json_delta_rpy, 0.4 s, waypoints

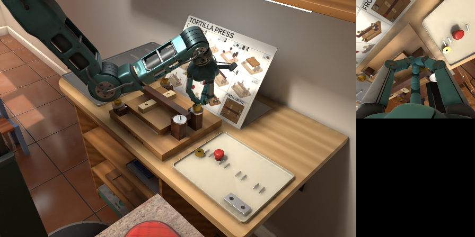R 500 -233 133, 0 1 -100, -96 -27 0, 3, tips 0 -9 153, 6 4 151, -10 6 154. Base. Camera -172 -780 723, 57 55 -61, 69 -72 -1

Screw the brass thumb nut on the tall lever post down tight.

{"arm": {"position": {"x": -2.1, "y": -7.8, "z": -0.5}, "rotation": {"roll": 0.2, "pitch": 0.0, "yaw": 0.6}, "grip": 0.00, "thumb": {"thumb_x": 0.0, "thumb_y": 1.3, "thumb_z": -0.3}, "index": {"index_x": 0.5, "index_y": 0.5, "index_z": 0.9}, "middle": {"middle_x": 3.1, "middle_y": -1.6, "middle_z": -1.2}}, "base": {"forward": -0.2, "left": 0.0, "turn_left": 0.0}}
